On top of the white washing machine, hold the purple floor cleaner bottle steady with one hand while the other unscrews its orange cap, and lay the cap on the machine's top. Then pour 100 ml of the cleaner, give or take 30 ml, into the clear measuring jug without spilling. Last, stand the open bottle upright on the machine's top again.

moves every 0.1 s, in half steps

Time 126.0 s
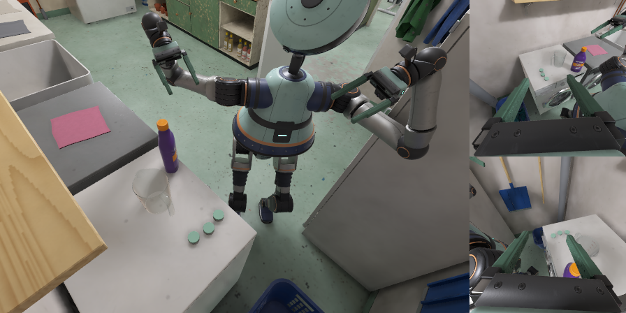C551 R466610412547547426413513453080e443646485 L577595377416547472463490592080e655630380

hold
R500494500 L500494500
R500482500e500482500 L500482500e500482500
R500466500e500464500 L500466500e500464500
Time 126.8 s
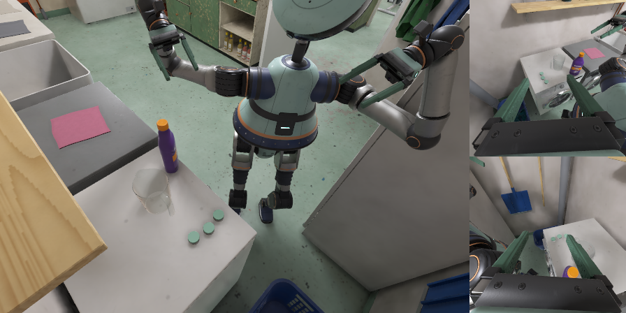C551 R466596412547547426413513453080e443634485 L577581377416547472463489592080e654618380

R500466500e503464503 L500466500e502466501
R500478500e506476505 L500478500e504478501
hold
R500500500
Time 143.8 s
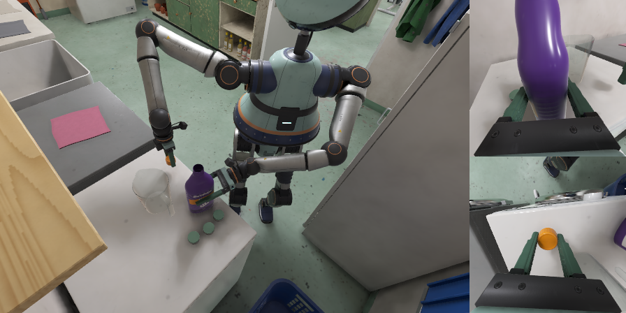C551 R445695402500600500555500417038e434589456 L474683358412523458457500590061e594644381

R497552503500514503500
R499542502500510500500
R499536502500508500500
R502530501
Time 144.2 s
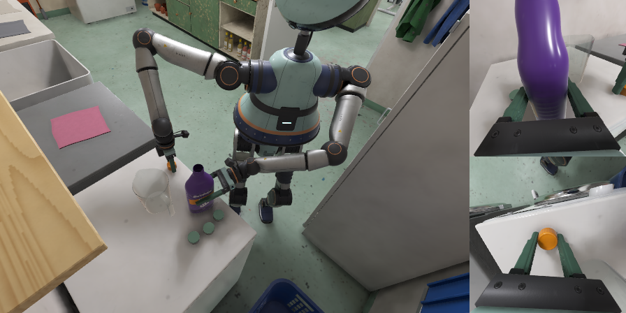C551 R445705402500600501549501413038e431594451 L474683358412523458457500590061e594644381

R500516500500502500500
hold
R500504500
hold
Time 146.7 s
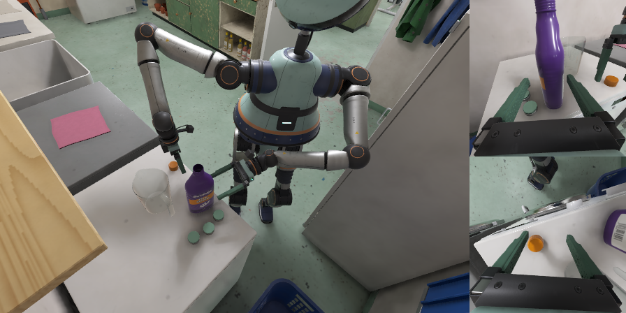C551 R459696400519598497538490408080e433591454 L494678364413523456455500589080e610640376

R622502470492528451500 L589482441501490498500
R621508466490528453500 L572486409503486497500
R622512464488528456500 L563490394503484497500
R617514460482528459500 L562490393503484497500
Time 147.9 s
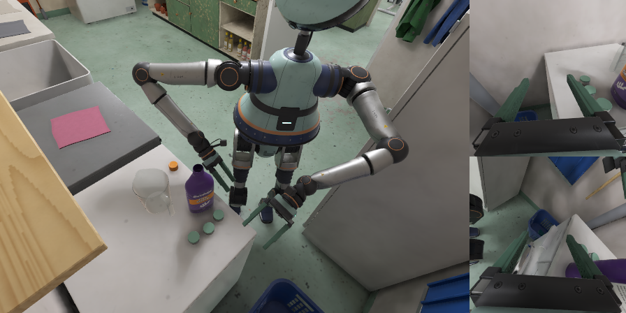C551 R510700378562556445472450418080e428617439 L526674318427529438435500576080e632628373

R537490456476526479500 L533494442501492498500
R536482439468536473500e517592480 L543492424501490498500
R530474424461546472500 L550492416501488498500
R518472423461552472500 L541494433501490498500
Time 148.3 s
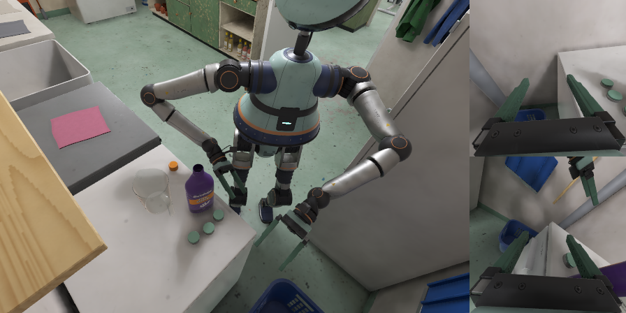C551 R518696364550527418441441445080e432636435 L535672302432530433430500571080e634626373

R505468426461556472500 L525496458501494498500
R496470434465558473500 L510498482
R491472440468562476500 L503500497500498500500
R488474446471564476500
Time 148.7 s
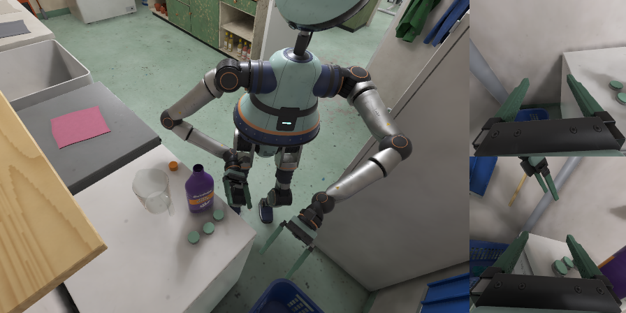C551 R517689350511496401415447492080e446662432 L537672298434531432428500569080e633625373

R489476457475564474500
R490478468482564472500
R491480482488564471500e622566482
R490480502491564467500e624550484
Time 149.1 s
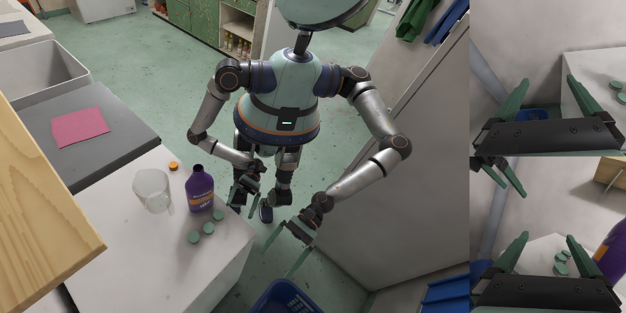C551 R515684344462486408414468540080e471680429 L537672298434531432428500569080e633625373

R485482524494562464500e617540501
R469486550495562462500e611534536
R449492570495560462500e585522548
R429494581495556469500e537508531
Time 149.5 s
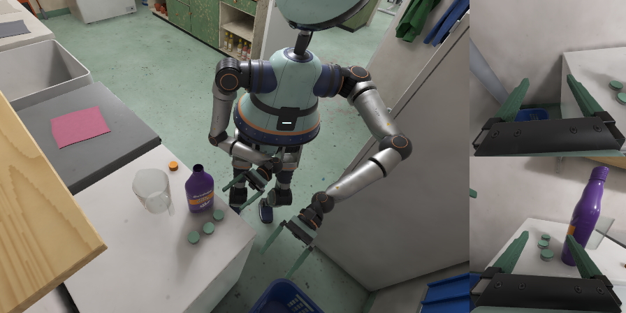C551 R507682356424500436436493576080e494687435 L537672298434531432428500569080e633625373

R424496577494548479500e501502517
R437498557495534488500e493502518
R456498534497520495500e498502521
R478498513498510499500
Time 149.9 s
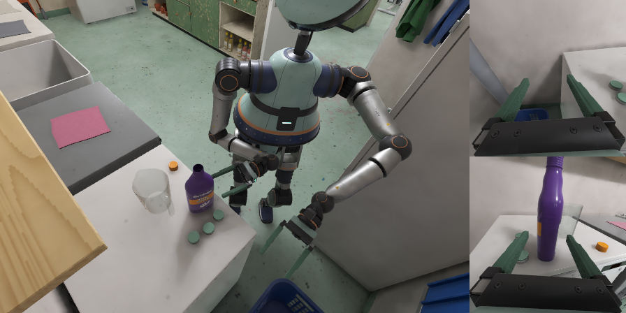C551 R494681367411505454454500589080e494688439 L537672298434531432428500569080e633625373

R495498503
hold
hold
R484500491500498500500e497500510
R464500480e496500520
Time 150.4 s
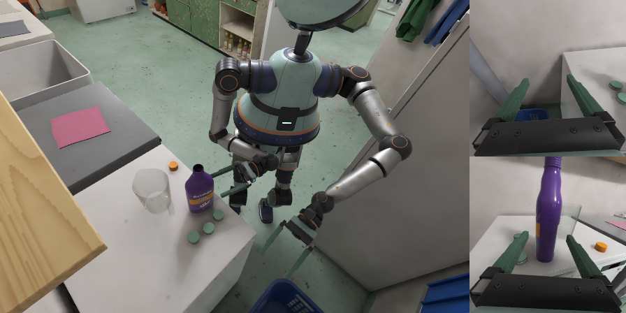C551 R493681366411505454454500589080e493688440 L537672298434531432428500569080e633625373

R449498473e495500525
R442498469500498500500e498498524
R442502469e496498520
R445504472e486498507
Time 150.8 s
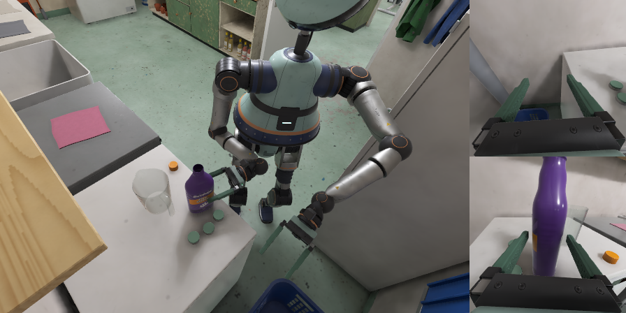C551 R481681360412505454453500589080e493688445 L537672298434531432428500569080e633625373

R454504477
R466502482
R482500490
hold
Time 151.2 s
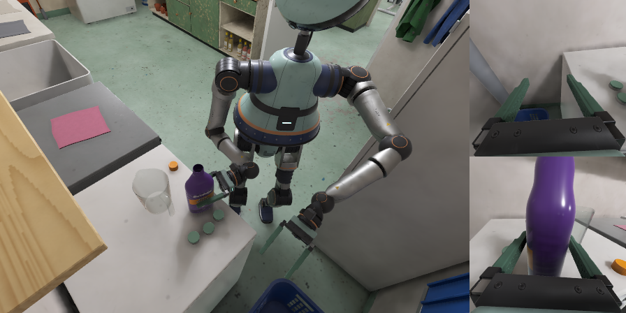C551 R473681356412505453453500588080e489687444 L537672298434531432428500569080e633625373

R500500500
hold
R500500500500500500460
R500500500500500500460
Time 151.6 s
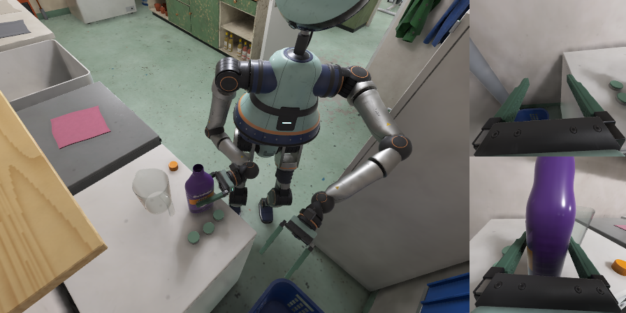C551 R473681356412505453453500588070e489687444 L537672298434531432428500569080e633625373

R500500500500500500460
R500500500500500500460
R500500500500500500490
R500500500500500500490
R500498500500500500490
R503486497
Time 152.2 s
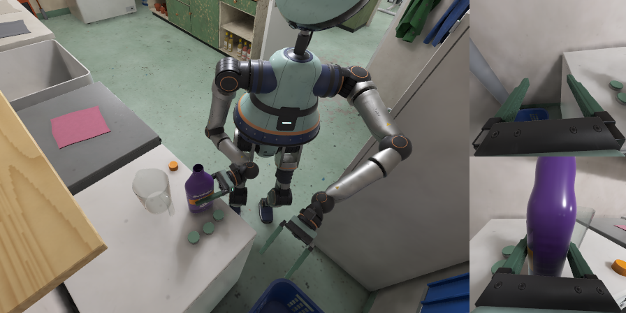C551 R473681356412505453453500588061e489687444 L537672298434531432428500569080e633625373

R505468491
R508444475497502500500
R508434457
R501448428497504500500
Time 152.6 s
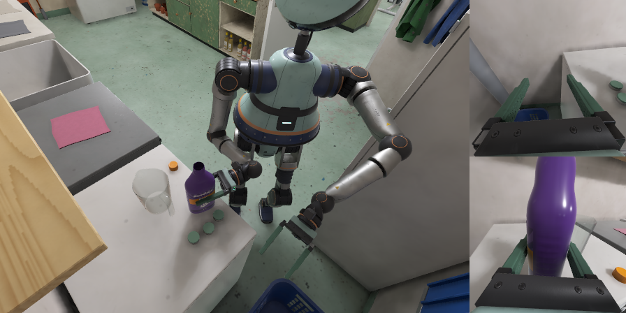C551 R475672350411505454454500589061e492687436 L537672298434531432428500569080e633625373

R489470404498506499500
R475480396494506498500
R462486400487506494500 L500500500
R437490416475504489500
